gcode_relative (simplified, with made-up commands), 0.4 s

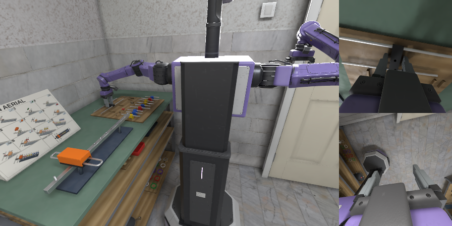R 322 -442 1067, 0 0 -100, 0 -100 0, 94. L 272 794 810, 0 0 -100, 100 -6 0, 41. Base. Camera -732 -41 1315, 85 28 -45, 28 -96 -5

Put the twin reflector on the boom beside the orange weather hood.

T2 G91 G1 X0.0 Y0.0 Z0.0 A0.0 B0.0 C0.0 S1.0
